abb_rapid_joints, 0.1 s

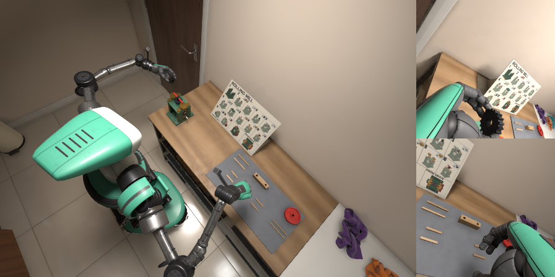R joints 122 107 -95 129 75 -83 36, 372 -425 255, 0 -1 -100, 97 -26 0, 35, tips 15 22 124, 24 71 126, 7 72 125, -10 40 66, -21 39 60. L joints 94 80 -96 81 161 -56 17, 525 335 262, -6 -99 -15, -94 1 35, 34, tips 15 -21 124, 24 -71 126, 6 -69 125, -10 -43 56, -22 -42 51. Torso joints 308. Base. Camera 78 -450 1187, 35 31 -88, 76 -64 7
T_ROB_R: MoveAbsJ [122.2,106.9,-95.3,128.8,75.3,-82.5,35.8], vmax, fine, tool0;
T_ROB_R: g_MoveTo 34.8;
T_ROB_R: Set_thumb [14.7,22.0,124.3];
T_ROB_R: Set_index [23.8,71.5,125.9];
T_ROB_R: Set_middle [6.5,72.0,125.4];
T_ROB_R: Set_ring [-9.8,39.9,65.8];
T_ROB_R: Set_little [-21.5,39.0,59.6];
T_ROB_L: MoveAbsJ [94.1,80.0,-96.2,80.9,161.4,-56.3,17.5], vmax, fine, tool0;
T_ROB_L: g_MoveTo 34.4;
T_ROB_L: Set_thumb [15.2,-20.6,124.5];
T_ROB_L: Set_index [24.0,-71.1,125.6];
T_ROB_L: Set_middle [5.8,-69.0,124.6];
T_ROB_L: Set_ring [-10.0,-43.1,55.9];
T_ROB_L: Set_little [-21.9,-41.9,50.6];
Set_torso [307.9];
Set_base [0.0,0.0,0.0];

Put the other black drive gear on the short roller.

T_ROB_R: MoveAbsJ [122.1,106.8,-95.5,128.3,75.2,-82.1,35.5], vmax, fine, tool0;
T_ROB_R: g_MoveTo 34.6;
T_ROB_R: Set_thumb [14.9,22.0,124.3];
T_ROB_R: Set_middle [6.6,72.1,125.3];
T_ROB_R: Set_ring [-9.8,39.8,65.8];
T_ROB_R: Set_little [-21.3,39.0,59.7];
T_ROB_L: MoveAbsJ [94.2,79.7,-96.2,80.9,161.2,-56.0,17.8], vmax, fine, tool0;
T_ROB_L: g_MoveTo 19.8;
T_ROB_L: Set_thumb [18.1,-45.7,117.5];
T_ROB_L: Set_index [21.8,-57.8,122.5];
T_ROB_L: Set_middle [5.6,-57.3,120.0];
T_ROB_L: Set_ring [-10.1,-43.3,55.9];
T_ROB_L: Set_little [-21.2,-41.1,51.3];
Set_base [-11.8,27.5,0.1];
